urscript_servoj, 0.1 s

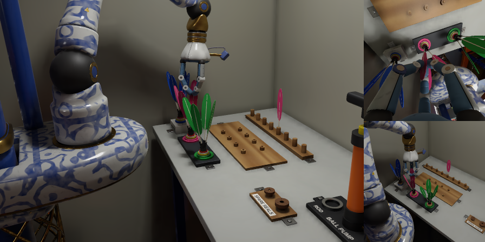R joints -57 29 -47 109 17 64 145, 417 107 165, -18 -14 -97, -78 -59 23, 2, tips 0 -9 147, 7 5 147, -7 5 147. Torso joints 534. Base. Camera -19 -911 475, 34 88 -35, 92 -38 -6
servoj([-0.9920, 0.5039, -0.8237, 1.9061, 0.2957, 1.1112, 2.5296])
rq_move(252)
set_thumb([0.000, -0.009, 0.147])
set_index([0.007, 0.005, 0.147])
set_middle([-0.007, 0.005, 0.147])
set_torso([0.534])
set_base([0.000, 0.000, 0.0000])

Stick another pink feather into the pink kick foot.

servoj([-0.9856, 0.5207, -0.8181, 1.9036, 0.2992, 1.1105, 2.5270])
rq_move(255)
set_thumb([0.000, -0.005, 0.146])
set_index([0.006, 0.001, 0.145])
set_middle([-0.006, 0.002, 0.146])
